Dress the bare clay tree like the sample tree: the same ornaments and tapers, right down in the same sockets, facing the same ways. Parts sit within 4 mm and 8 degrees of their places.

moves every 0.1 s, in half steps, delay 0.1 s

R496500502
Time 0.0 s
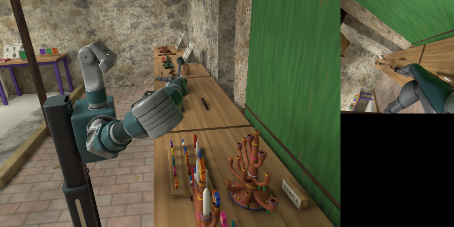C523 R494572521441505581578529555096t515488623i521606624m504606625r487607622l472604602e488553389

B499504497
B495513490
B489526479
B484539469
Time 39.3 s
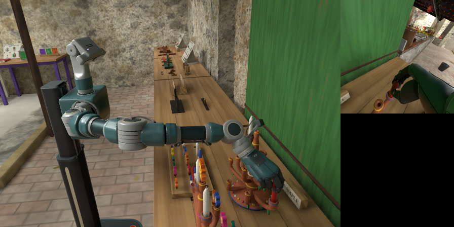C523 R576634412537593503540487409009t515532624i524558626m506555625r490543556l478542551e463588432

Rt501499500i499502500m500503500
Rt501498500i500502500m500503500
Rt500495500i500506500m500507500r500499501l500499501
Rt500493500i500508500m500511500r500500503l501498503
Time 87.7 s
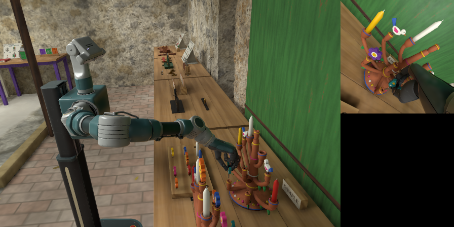C523 R549647458516596477599485504006t516538623i524559625m506558625r490542556l478542551e451580422

hold
R498500504m500493497r500501499
hold
hold
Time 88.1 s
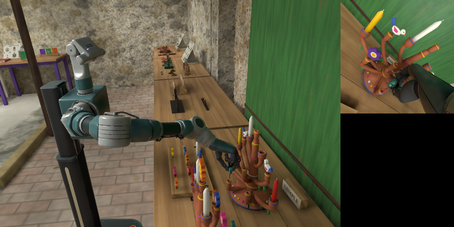C523 R550647458516596477599484504006t516538623i524559625m507558625r490543556l478542551e451580422

R498498502
R498502502500498500500
R498508502498494498500
R498514502
R498518502498496498500
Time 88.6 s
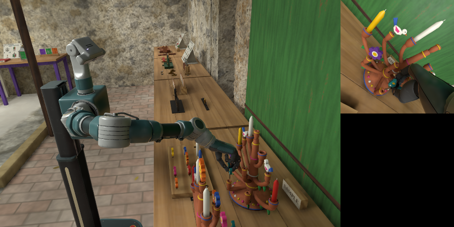C523 R550649458518596477598484507006t516538623i524559625m507558625r490543556l478542550e451580422

R498520502
R496520502
R498514502
hold
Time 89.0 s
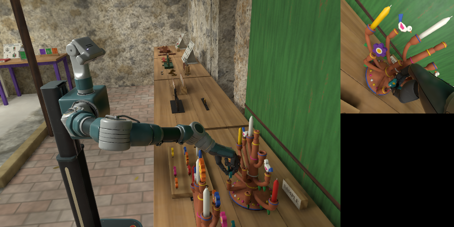C523 R550653458518596477598483508006t516538623i524558625m507558625r490543556l478542550e452582422

hold
R498498504
hold
R498502502
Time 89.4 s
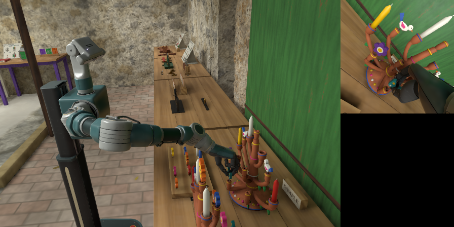C523 R550653458518596477598483508006t516538623i524558625m507558625r490543556l478542550e452583422

R498508502
R498514502
R498514502
R498512502t501506498i499497499m499496498
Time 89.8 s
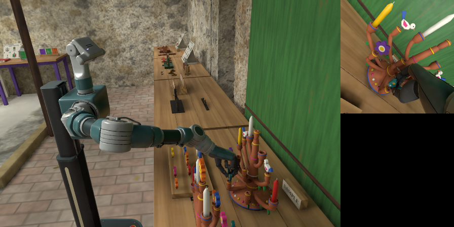C523 R550656458518596477598483508006t516538623i524558625m507558625r490543556l478542550e452584422

Rt500501500i500499500m500499500
Rt500499500i500501500m500501500
Rt500499500i500502500m500502500
Rt500498500i500503500m500503500
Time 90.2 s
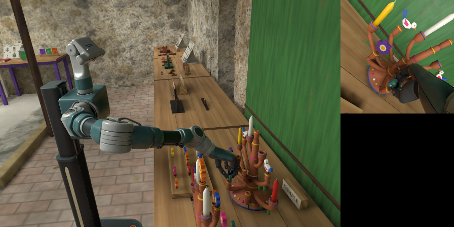C523 R550656458519595477598483508008t515536623i524560625m507559625r490543556l478542550e452585422

Rt500497500i500503500m500503500
Ri500501500
Rt500497500i500501500m500502500r500499502l500499501
Ri500501500m500502500r500498506l501498505
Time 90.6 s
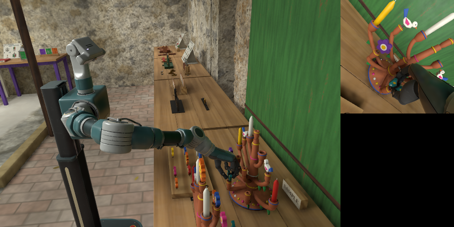C523 R550657458518595477598483508014t515533623i524562625m507562625r490543556l478542550e452585422

Rt500498500r500499505l500498504
Rt500498501r500499503l501499506
Rr500498504
Ri500501500l501500504
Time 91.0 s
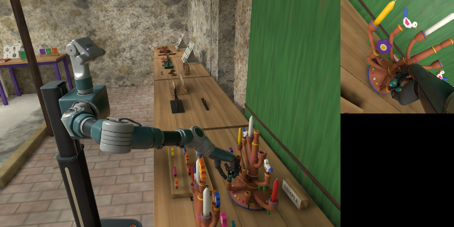C523 R550657458518595477598483508018t515530624i524563625m507564625r490541561l479539557e452585422

R498486502l500500502
R498466502r500500502
R494452506502500500500t500498500i500502500m499502500r500501501
R483452509504500500500r500501501
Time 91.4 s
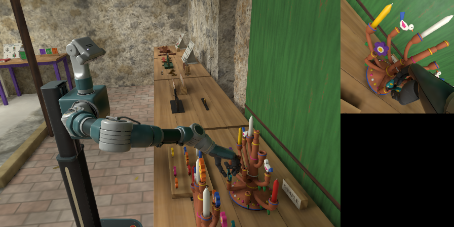C523 R550653458518596477598483508019t515530624i524564625m507564625r490539565l478539559e452584422

R459466515510498501500
R430484525518498501500e450496463
R408500534526496500500e437508454
R399504539530496500500
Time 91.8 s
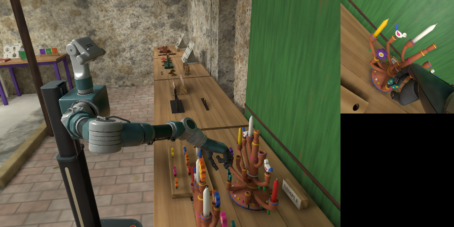C523 R539647462518597486598482507023t515528624i524566625m506566625r490540566l478539559e445581417

R397508539530496500500
R397506541530496500500
R397508541530494502500
R397508541530494502500
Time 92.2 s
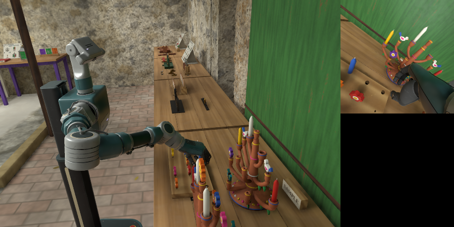C523 R518648471519598508598480506023t515528624i524566625m506566625r490540566l478539559e430586408

R401512540530494500500
R407520538530494500500
R428528533524496502500
R456530525
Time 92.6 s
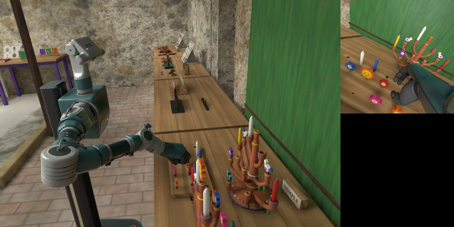C523 R498651479519594529598479506023t515528624i524566625m506566625r490540566l478539559e414594402

R479526519
R491516511
R496508506
hold
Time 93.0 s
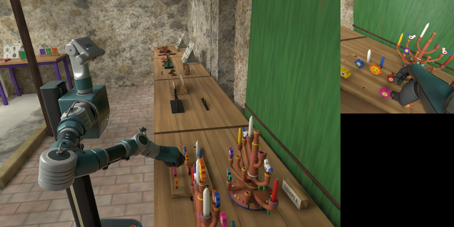C523 R495656482518593532598479506023t515528624i524566625m506566625r490540566l478539559e412597401

hold
R498498502
hold
R498508506
R497526514
R497542520
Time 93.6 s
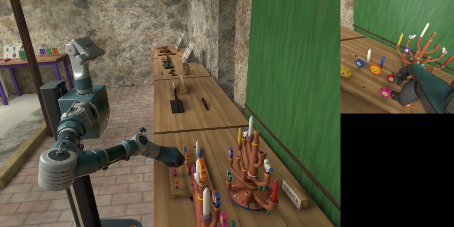C523 R494656482518593532598479506023t515528624i524566625m506566625r490540566l478539559e412597401

R499546520
R497544518t500502500i500501500
R497538514t501506499i500499500m500498500e514524505
R497526510t500502500
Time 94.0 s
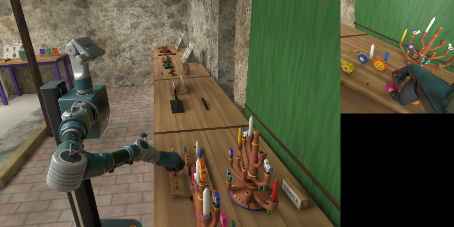C523 R494665486518593532598479506023t515528624i524566625m506566625r490540566l478539559e419600403

R498512506t500503499i500499500m500499500
Rt500508498i500497499m500497499r500500498l500500498
Rt500499500i500501500m501500500r500500501l501500500
Rt500502500i500499500m500499500r500501500
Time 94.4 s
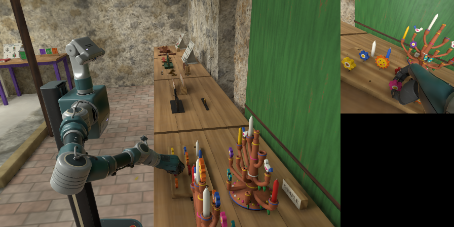C523 R494669487518593532598479506015t515534623i524564625m506564625r490540565l478539559e420602403

Rt500497501i500501501r500500501l500500501
Rt500501501i500497501m500496501
Rt500502501i500496501
Rt500503500i500495500m500495500
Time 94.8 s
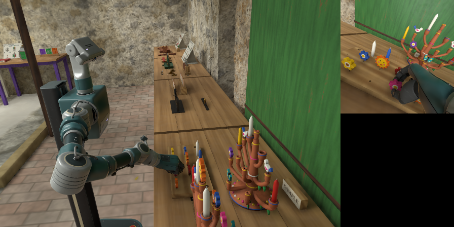C523 R494669487518593532598479506014t515534624i524564626m506562625r490540566l479539559e420602403

Rt500505500i500493500m500494500
Rt499500500i500493500m500497500
Rt500504499i500498499m500498499
Rt501511496i499497497m500496497r500500498l501500498
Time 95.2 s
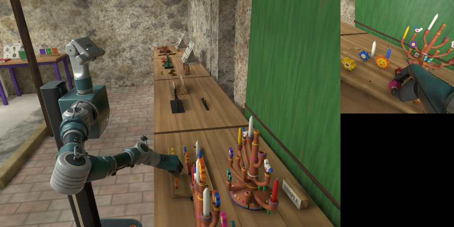C523 R494669487518593532598479506008t515535625i524558627m506557626r490540566l478539559e420602403

Rt502518494i498495497m500494496r500500497
Rt502517494r500500497l501500497
Ri499492498m499493497r500500497
Rm499492497r500500497l501500498
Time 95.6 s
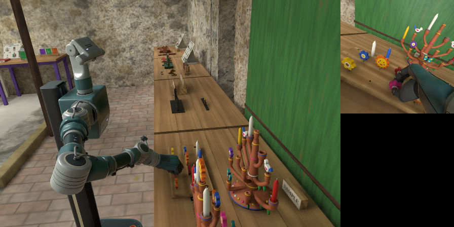C523 R494669487518593532598479505007t515537624i523559625m507558625r490540563l479539557e420602403

Rr500500497l500500498
Ri498492497r500500497l500500498
R498488502
R498468502r500501498l500501498
